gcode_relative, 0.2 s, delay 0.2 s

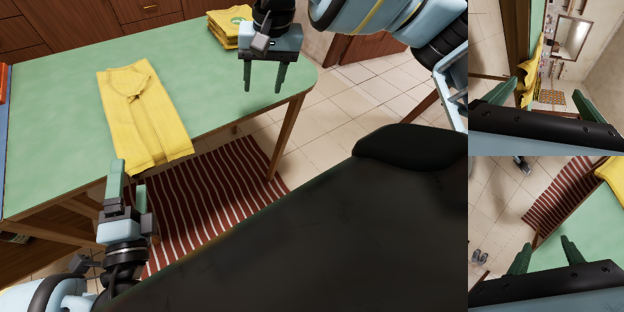R 485 -275 107, -1 0 -100, 58 82 0, 58. L 444 61 42, 95 -31 4, -6 -5 100, 110. Base. Head -30 58. Camera 199 -34 395, 46 -27 -85, -50 -87 0

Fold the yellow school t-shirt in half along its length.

T2 G91 G1 X-0.9 Y7.0 Z-3.2 A-0.9 B1.0 C1.6 S110.0
